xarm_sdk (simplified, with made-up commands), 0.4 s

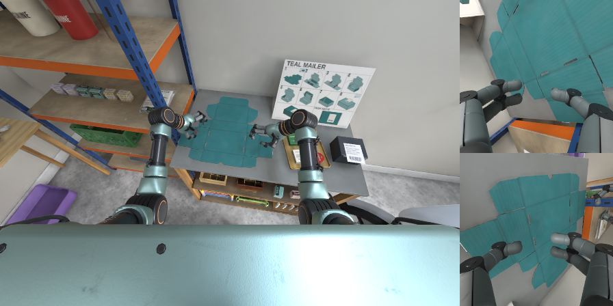R 546 -124 99, 19 58 -79, 25 75 61, 40, tips 0 -29 130, 12 28 131, -12 28 131. L 620 144 99, 45 -42 -79, -57 54 -62, 40, tips 0 29 130, 12 -28 131, -12 -28 131. Base. Head 0 60. Camera 121 0 717, 50 0 -87, 0 -100 0
right.set_servo_cartesian([546.0, -123.8, 99.3, 142.1, -0.1, 161.5])
right.set_gripper_position(268)
right.move_thumb(0.0, -28.9, 129.5)
right.move_index(11.5, 28.0, 130.8)
right.move_middle(-11.5, 28.0, 130.8)
left.set_servo_cartesian([619.6, 143.6, 98.7, -142.0, 0.0, -133.6])
left.set_gripper_position(271)
left.move_thumb(0.0, 29.3, 129.7)
left.move_index(11.5, -28.0, 130.6)
left.move_middle(-11.5, -28.0, 130.6)
base.move(0.0, 0.0, 0.0)
head.move(0.1, 60.0)

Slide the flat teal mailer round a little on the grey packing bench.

right.set_servo_cartesian([546.0, -123.9, 75.0, 142.1, 0.0, 161.5])
right.set_gripper_position(266)
right.move_thumb(0.0, -28.9, 129.2)
right.move_index(11.5, 27.8, 131.3)
right.move_middle(-11.5, 27.8, 131.3)
left.set_servo_cartesian([619.6, 143.6, 75.3, -142.0, 0.0, -133.6])
left.set_gripper_position(274)
left.move_thumb(0.0, 29.1, 129.8)
left.move_index(11.5, -27.6, 130.3)
left.move_middle(-11.5, -27.6, 130.3)
base.move(0.0, 0.2, 0.0)
